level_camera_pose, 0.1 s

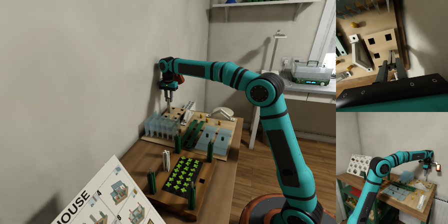R -15 500 1102, 0 100 0, -91 0 42, 21. Camera 620, -2 47 88, 100 4 0
R496625525500600500409500542021

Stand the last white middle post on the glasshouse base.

R496625525500600500409500542000
